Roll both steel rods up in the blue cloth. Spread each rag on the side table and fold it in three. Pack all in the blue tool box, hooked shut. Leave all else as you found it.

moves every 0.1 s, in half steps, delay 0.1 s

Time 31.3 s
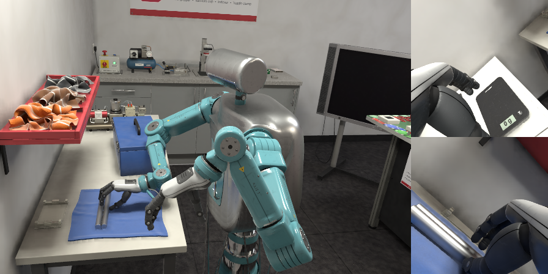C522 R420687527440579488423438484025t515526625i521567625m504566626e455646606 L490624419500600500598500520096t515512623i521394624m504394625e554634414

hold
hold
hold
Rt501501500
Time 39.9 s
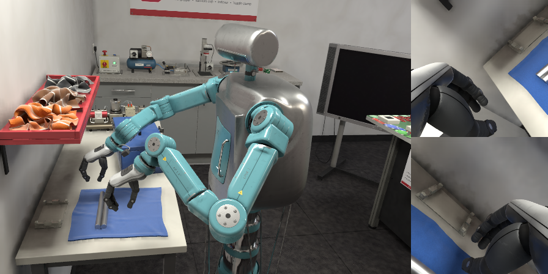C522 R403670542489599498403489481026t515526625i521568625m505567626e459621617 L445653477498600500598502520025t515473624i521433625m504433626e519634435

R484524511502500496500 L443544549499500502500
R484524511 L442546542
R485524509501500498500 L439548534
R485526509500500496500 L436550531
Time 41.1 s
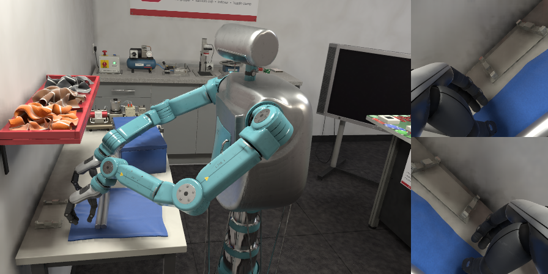C522 R394686548497600499402497480026t515526625i521568625m505567626e460624613 L406684498497600499598503520026t515474624i521433625m504433626e496638468

R496504500 L487510499
Re496494500
Le499496493
hold
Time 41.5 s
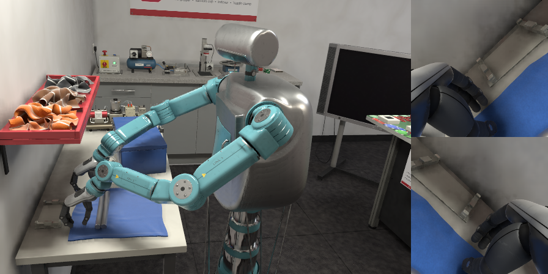C522 R393687548497600499402497480026t515526625i521568625m505567626e460624612 L403687498497600499598503520026t515474624i521433625m504433626e494636471

hold
R502506501 L500506500
R502510501 L498512499
R500512500 L498514499
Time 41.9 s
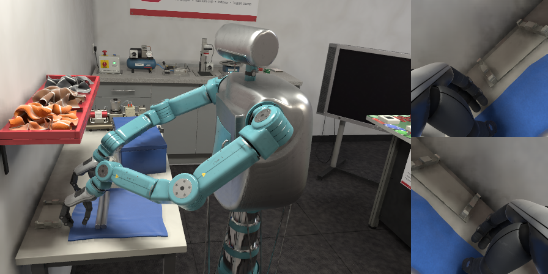C522 R393687548497600499402497480026t515526625i521568625m505567626e460624612 L403687498496600499598504520026t515474624i521433625m504433626e494636470

R500512500 L498514499
R502514501 L500512500
R502512501 L500512500
R500508500
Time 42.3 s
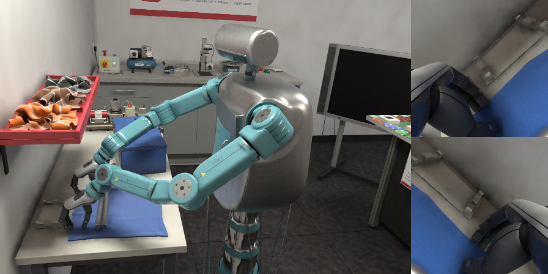C522 R393690548497600499402497480026t515526625i521568625m505567626e460625612 L402690498497600499598503520026t515474624i521433625m504433626e494636471

hold
hold
hold
R500502500 L498502499
R500504500 L498504499
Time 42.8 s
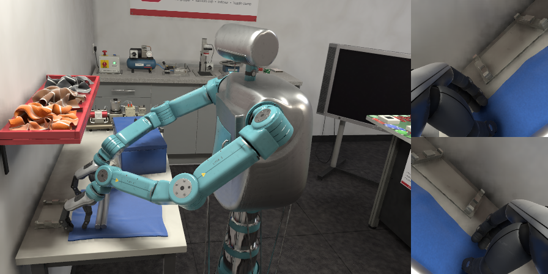C522 R393691548497600499402497480026t515526625i521568625m505567626e461625611 L402691498497600499598503520026t515474624i521433625m504433626e494636471

R500506500 L500506500
R500506500 L500506500
R500506500 L500508500
Rm499501499
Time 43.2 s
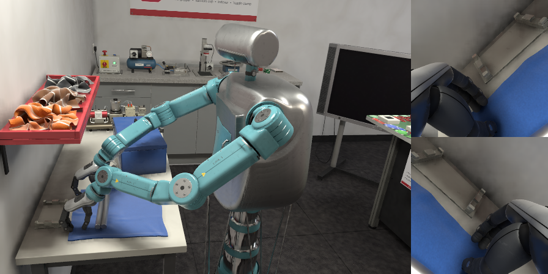C522 R393691548497600499402497480026t515526625i521568625m505567626e461626611 L402691498496600499598504520026t515474624i521433625m504433626e494636472

hold
Rt501500499
Lt501500500
hold
Rt501500500 Lm500500499
Rt501503501i500495500m500496501 Lt501496500i500504500m500505499
R504506502 L504506500m500505500
R505506502t500504500i500495500m500496500 L506506501i500505500
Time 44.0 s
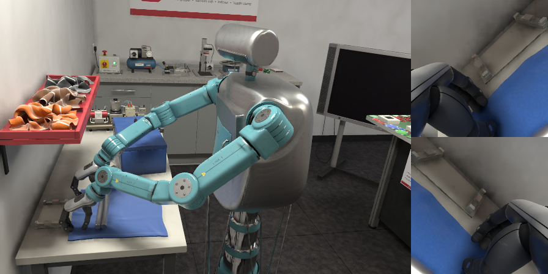C522 R393691548497600499402497480026t515526624i521567625m504567625e461626611 L402691498496600499598504520025t515474624i521434625m504434625e494636472

R505508502t500505500i500495500m500494500 L506506501t500496500i500505500m500504500
R505508502t500504500i500495500 L506508501t500497500i500505500m500505500
R505508502t500504500i500495500m500495500 L506508501t500497500i500505500
R505508502t501504500i500494500m500494500 L506508501t500497500i500505500m500504500
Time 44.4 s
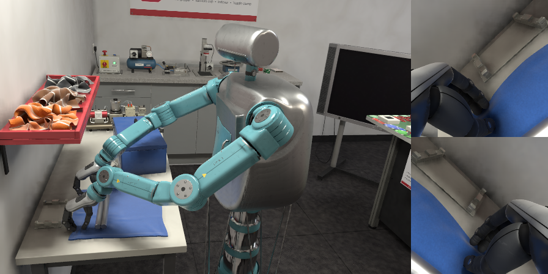C522 R394691548497600499402497480015t515531624i521560626m504561626e461626612 L403691498496600500598504520014t515469624i521440625m504440625e495637471

R505508502t500504500i500494500 L506508501t500497500i500505500m500505500
R505508502t500504500i500494500m500494500 L506508501t501497500i500506499
Rt500505500i500492499m500494500 Lt501496500i500507499m500505500
R504508502t501506500i500494499m500493500 Li500507499m500506499
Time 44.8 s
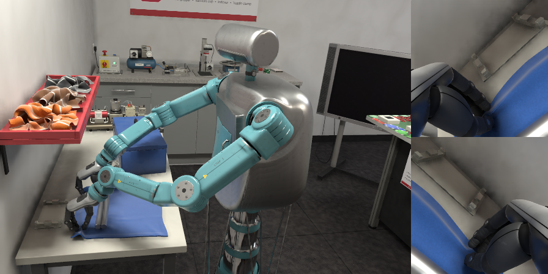C522 R395691548496600499402496480008t515534625i521557627m504556626e461626613 L404691498496600500598504520007t515466624i521444626m504444626e496638471

Rt501502499i500497498m500494499 Lt500496500
R501508503t501506499i499492498m501497499 Lt500495500i500506499m500505500
Rt501511497i499489497m501496498 Lt500496500m500505500
Rt502515496i499487496m501496498 Lt500498500i500504499m500503500
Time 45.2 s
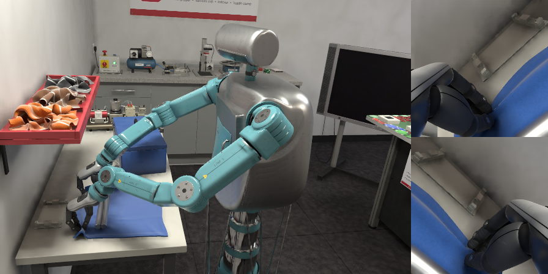C522 R395691548496600499402496480004t514533625i521555627m504551626e461626613 L404691498496600500598504520002t515465625i521448626m504448626e496638471

Lt501492498i499506498m500503498
Lt501487496i499508497m500504497
R501504503503500499500t502518494i498487495m500494497 L505508498t502482495i498511496m500506497
R501500503t503520493i498486494 L507502499t502480493i498513495m501507497
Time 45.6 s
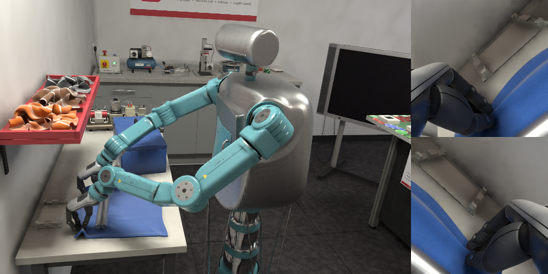C522 R395691548497600499402497480001t514535625i522552626m504551626e461626613 L404691498496600500598504520000t515464625i522449626m504449626e496638471

R504492502502502501500 L510496498498500499500
R509484504500502504500 L513488499497500503500t502480493
R515478505498500510500 L517482501497500507500
R522478505497500512500 L522478505497500512500
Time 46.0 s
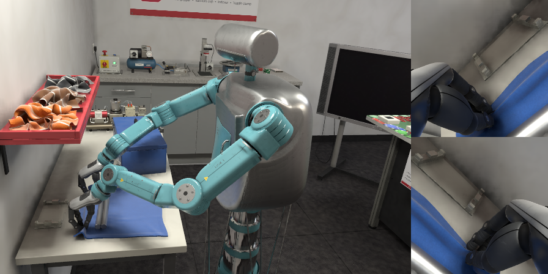C522 R397689549495600500402495481000t514536625i522552626m503551626e461626614 L406689498495600498598506520000t515464625i521449626m505450626e497639469

R524482504498500514500 L526480505498500514500
R526484505498500514500m501493496 L526484505498500514500
R526488505496500514500 L527488503496500514500
R524492506497500512500 L524492504497500512500
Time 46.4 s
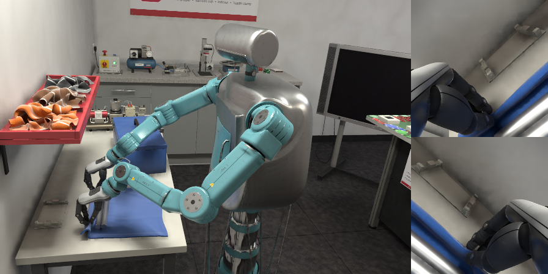C522 R402685550484599498403484481000t514536625i522552626m504551626e463627621 L411685499484599496597516519000t515464625i521449626m505450626e503643465

R520494504499500508500 L518494504499500508500
R514498504500500504500 L513496501499500506500
R508500501 L508500501
R502500501499500502500
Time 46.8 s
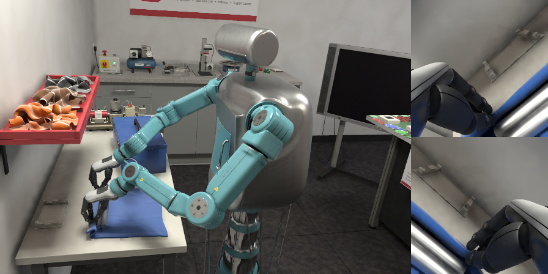C522 R405684551479598497404479481000t514536625i522552626m504551626e466629625 L415684500478598495596522519000t515464625i521450626m505450626e507645462

L500500500
R500500500
hold
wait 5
R504500502 L504498502499500502500
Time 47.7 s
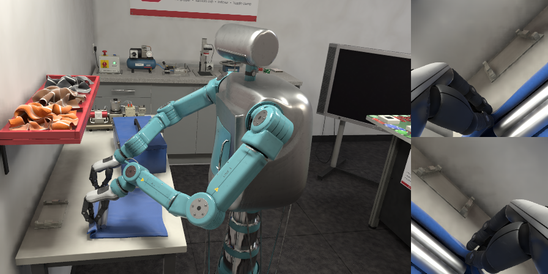C522 R405684551478598496404478481000t514536625i522551626m504551626e466630625 L415684500478598495596522519000t515464625i521450626m505450626e508646462

R508498501500500504500 L508498501
R514498504499500506500 L514498502498500504500
R518498504499500506500 L518496504499500508500
R522500505499500508500e506502516 L522498505499500508500
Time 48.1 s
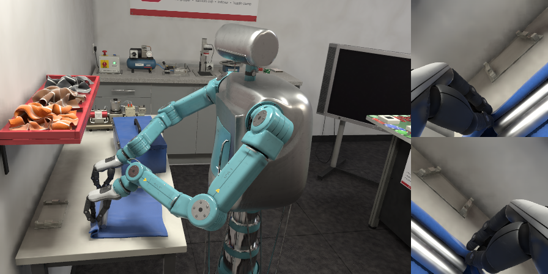C522 R407683551476597496405475481000t514536625i522551626m504551626e467630626 L417683500476597495595525519000t515464625i521450626m505450626e509646462

R522502505499498508500e508504517 L524500504499500508500
R522504505499498508500e511508514 L524504504499500508500
R522506505497500507500 L522506505499500508500
R520508504498500505500 L518508504499500506500
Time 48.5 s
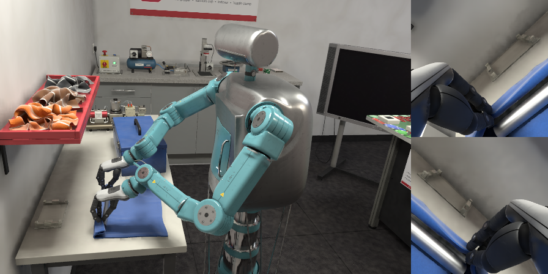C522 R412684552470595494407469481000t514537625i522551626m504551626e469631629 L422684501470595494593531519000t515464625i521450626m505450626e514649460

R516508503500500504500 L516508503498500504500
R512508503 L513508501498500504500
R508506501499500502500 L506506501
hold
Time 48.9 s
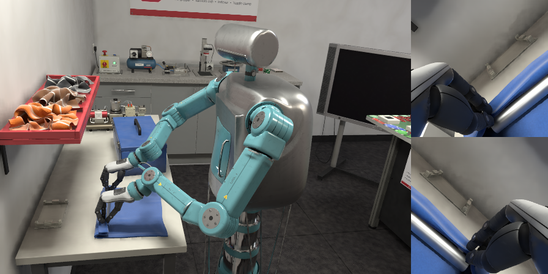C522 R414685552467594494408466481000t514537625i522551626m504551626e471633630 L424685502467594493592534518000t515464625i521450626m505450626e517651460

hold
hold
hold
hold
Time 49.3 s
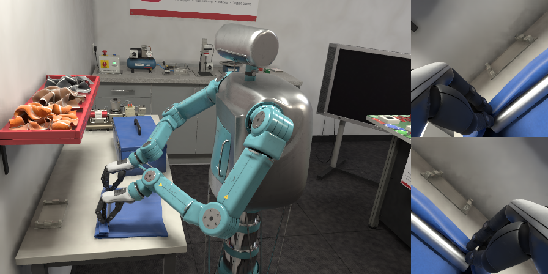C522 R415685552467594493408466481000t514537625i522550626m504551626e471634631 L425685502467594493592534518000t515464625i521450626m505450626e518651460

hold
hold
hold
R502500501t502516494i498490496m501495497 L504500500t502482494i499511496m500505497
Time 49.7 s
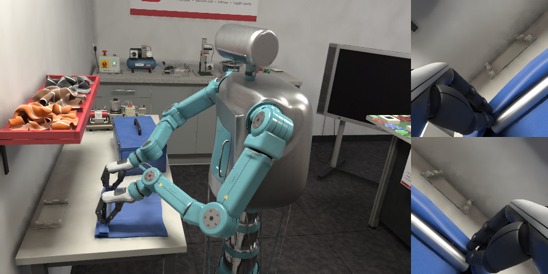C522 R415685552467594493408466481000t514537625i522550626m504551626e471634631 L425685502467594493592534518000t515464625i521450626m505450626e517651460

R505500502t502506497i499500499m500504499 L508500501t501493497i500498500m499496499e501498494
R507498503t501493499i500514501m500514499 L508498501t501506499i500487501m500489499
R507494503t501488500i500518500 L508492501t500512499i499483501m500484500
R505486502501500498500t501485501i500517499m500514500 L506486501501500498500t500514500i499481499m500484500
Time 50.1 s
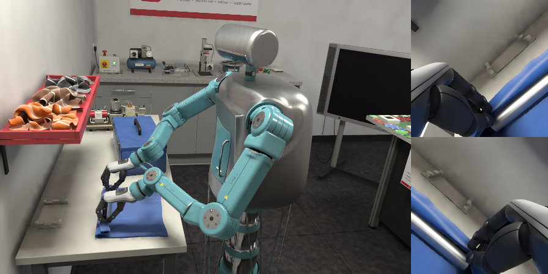C522 R416685553467594493408466481008t515535623i521557626m504559625e471634631 L426685502467594493592534518006t515465624i522444627m504443625e518651459

R502482501502500496500t500491500 L504482500502500496500t500509500i500488498m500490500
R500480500502500496500t500497500i500503500 L500480500502500495500i500496499
R498480499501500494500 L497480501501500494500m500499500
R496480498501500494500 L496480500501500494500
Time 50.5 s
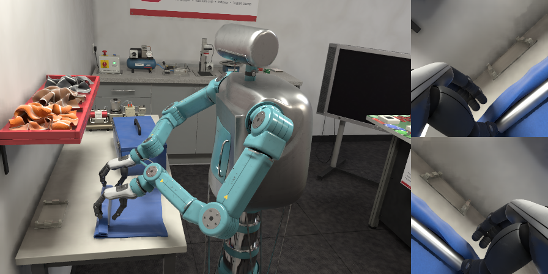C522 R417681553469595494407469481031t515524624i521570625m504569625e471632632 L427681502469595494593531519031t515476624i521430625m504431625e517650458

R496480498501500494500 L496482500501500494500
R496484498502500495500 L496484498501500494500
R496486498502500496500 L496486498
R496492498 L496490500502500496500
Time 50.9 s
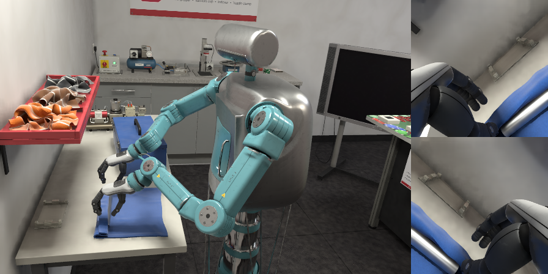C522 R416678553473596495406473481030t515524624i521569626m504569625e469630632 L426677502474596494594527519031t515476624i521431625m504430625e514649458

R498494499499500497500 L497494501
hold
hold
hold
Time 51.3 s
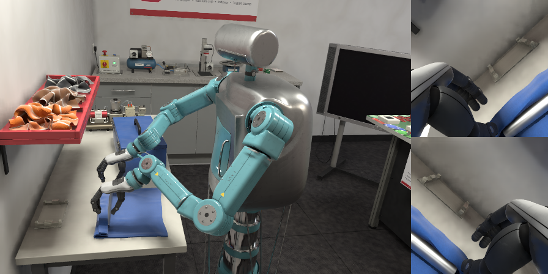C522 R416676553474597495405474481030t515524624i521569626m504569625e468629632 L426676502475597495595526519031t515476624i521431625m504430625e513648458

R500500496501498498500t500495500i500506500m500506500 L498500504501502498500t500506500i500494500m500494500
R500500491502494496500t500489500i500511500m500511500 L496500509500506496500t500511500i500488500m500488500
R500502485502490495500t500484500i500516500m500516500 L494500513501510494500t500516500i500484500m500484500
R499504482503488493500t500484500i500515500m500515500e487486490 L495502517501514494500t500515500i500485500m500485500
R499504482504486491500 L495506517500516491500i500491500m500491500
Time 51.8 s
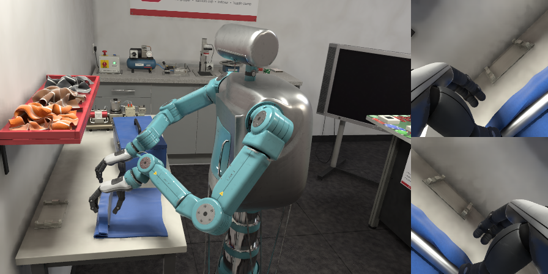C522 R416677551477597495406476477050t515515624i521579626m504580625e468629631 L425676504477597496596523515051t515486624i521420626m504420625e512647459

R499506482505484489500 L493508516500516489500
R498510484503482488500 L492510514500516489500
R498512486502482490500 L493512512500516489500
R498516490502486490500 L492516508500516489500
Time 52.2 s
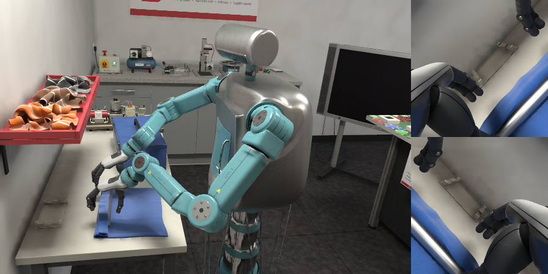C522 R416678547485599496407484466070t515504624i521589626m504589625e465626629 L424678507484599498599516504069t515496624i521411626m504411625e509645459

R498520495504490491500 L492518503502512490500
R497524497503494493500 L494524499501506492500
R495528498502498495500 L496528500501502494500
R496524500 L497524501
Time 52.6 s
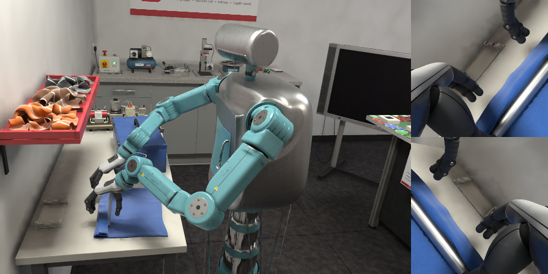C522 R415682546491600497410491458070t515504624i521589626m504589625e464625627 L423682508491600500599509496070t515496624i521411626m504411625e507644459

R497516501501500498500 L498516499501500498500
R500508500 L499508497
R500504500
hold
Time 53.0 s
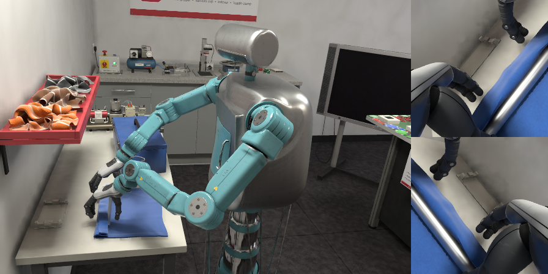C522 R415686546493600498410493458070t515504624i521589626m504589625e464626626 L422686508493600500600507495070t515496624i521411626m504411625e507644460

hold
R504500502 L504500502
R508500501 L508502501
R512500503 L512502503e504498491
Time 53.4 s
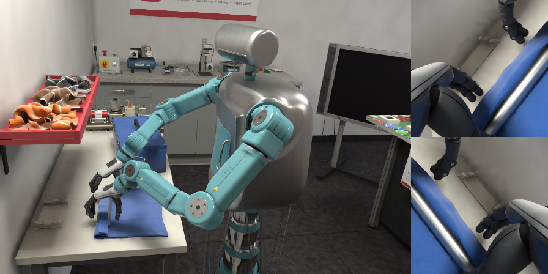C522 R415686546493600498410493458070t515504624i521589626m504589625e464627626 L423686509493600500600507495070t515496624i521411626m504411625e507644460

R516500503498500499500 L516500503e504500491
R518500504 L518500504
R520500504 L520500504
R522500505 L522500505
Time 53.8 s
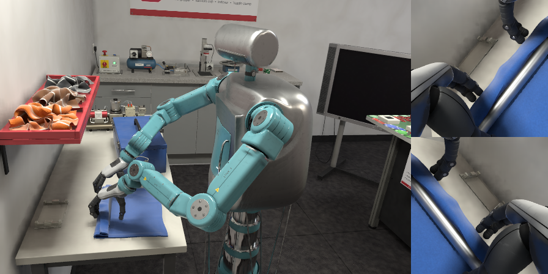C522 R419686546494600497410493458070t515504624i521589626m504589625e465627628 L426686509493600500600507495070t515496624i521411626m504411625e508645459

R522500505 L522500505
R523500503 L522502505
R521500503500498500500e502496510 L522502505
R520500504 L522500505
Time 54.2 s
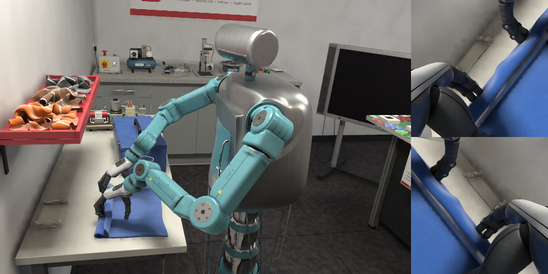C522 R423686547494600497410493458070t515504624i521589626m504590625e467628630 L431686510493600500600507495070t515496624i521411626m504411625e511646458

R522500505 L521500503
R524502504 L523502503
R521502503 L523502503
R520504504 L520504504
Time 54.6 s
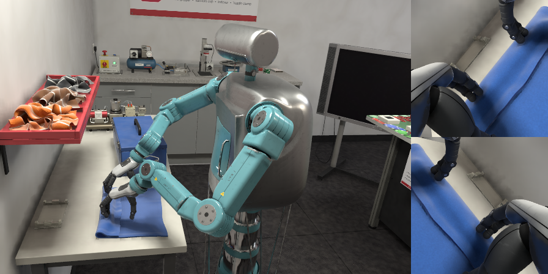C522 R428686548493600497410493457071t515504624i521589626m504590625e468628632 L435686511493600500600507495070t515496624i521410626m504410625e513647457

R520508504501500498500 L520506504
R518508504 L518508504499500497500
R514508504502500496500 L514510504500500496500
R510510502 L508510501
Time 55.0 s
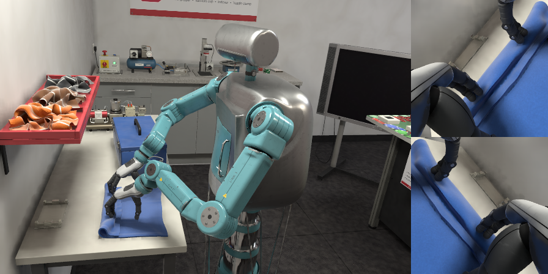C522 R432687549493600497410493457071t515504624i521590626m504590625e469629633 L439687512493600500600507495071t515496624i521410626m504410625e516649456

R505510502 L506510501
R502510501
Rm501500501
hold
